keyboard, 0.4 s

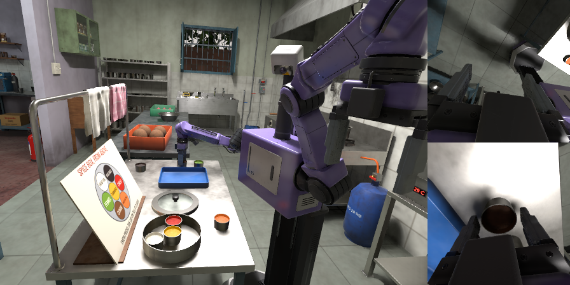R -166 531 1359, 0 100 0, 10 0 100, 75. L 228 119 317, 0 100 0, -44 0 90, 94. Base. Camera 573, 2 28 96, 100 -6 0

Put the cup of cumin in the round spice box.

R> x6
